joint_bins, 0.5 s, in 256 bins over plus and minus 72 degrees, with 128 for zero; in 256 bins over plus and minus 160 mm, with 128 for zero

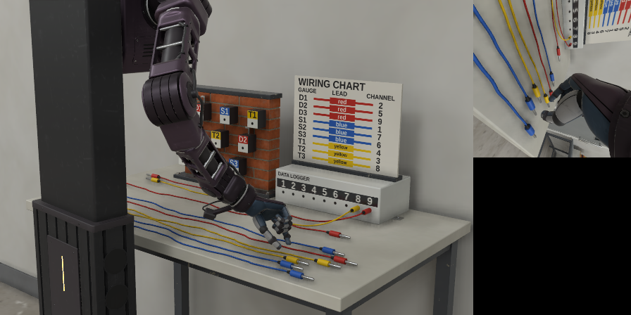R joints -54 36 -7 108 -57 -43 59, 155 -379 56, 6 -64 -76, 100 9 0, 11, tips 13 22 104, 13 56 105, 5 36 62, -8 33 55, -18 33 50. Torso joints 874. Base. Camera -912 -1335 561, 68 70 -22, 72 -70 0

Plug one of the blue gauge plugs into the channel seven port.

136 124 127 112 120 136 136 38 128 128 128 128 128 128 128 128 128 128 128 128 128 128 128 128 128 128 128
